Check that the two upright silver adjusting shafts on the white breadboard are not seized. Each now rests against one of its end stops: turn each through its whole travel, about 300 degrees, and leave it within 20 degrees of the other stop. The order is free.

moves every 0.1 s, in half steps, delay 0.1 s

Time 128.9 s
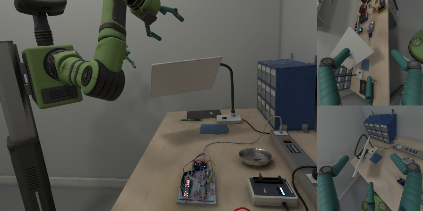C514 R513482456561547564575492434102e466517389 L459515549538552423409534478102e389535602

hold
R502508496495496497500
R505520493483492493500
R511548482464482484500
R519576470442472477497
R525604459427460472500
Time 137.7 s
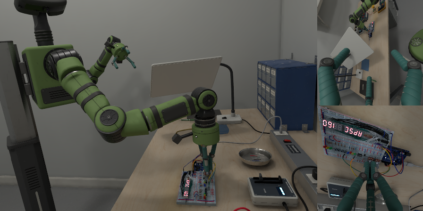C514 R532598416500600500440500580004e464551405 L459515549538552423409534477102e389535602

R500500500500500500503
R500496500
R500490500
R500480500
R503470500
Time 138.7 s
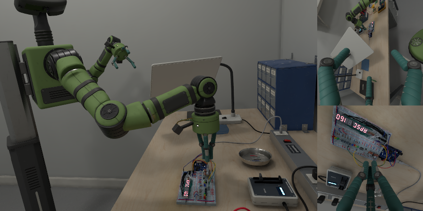C514 R533587418500600500420501560016e467543401 L459515549538552423409534477102e389535602

R506480516500390500500
R506488516500388500500
R507494517500386500500
R508498515500396500500
R505500512500414500500
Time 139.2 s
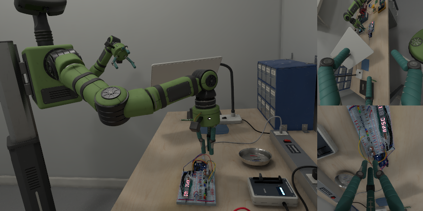C514 R535584421500600499402500481016e469534397 L459515549538552423409534477102e389535602

R504500507500440500500
R503500503500468500500
R500498500
hold
hold
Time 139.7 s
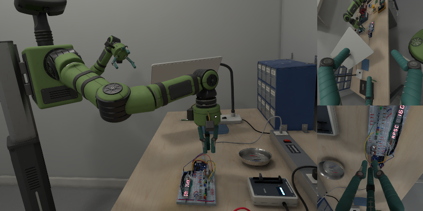C514 R535584422500600500410500456016e470533397 L459515549538552423409534477102e389535602

hold
R500502500500458500495
R500504500500416500500
R500506500500386500500e502490496
R500506500500380500500
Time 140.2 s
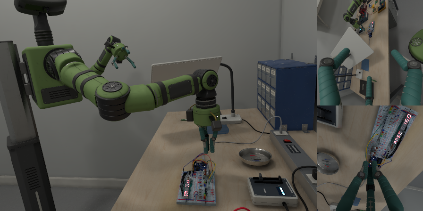C514 R535585422500600500433500426011e470531396 L459515549538552423409534477102e389535602

R500506500500384500500
R500506500500388500500
R497508500500394500500
R497508500500398500500
R499510499500404500500
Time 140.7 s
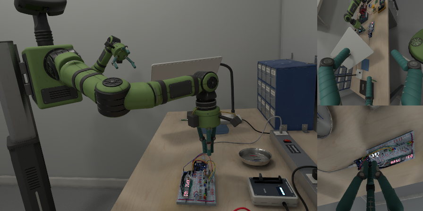C514 R535586422500600500510500400011e470528395 L459515549538552423409534477102e389535602

R500510500500408500500
R500510500500416500500
R499510499500422500500
R497510500500432500500
R497510500500438500500e500502500
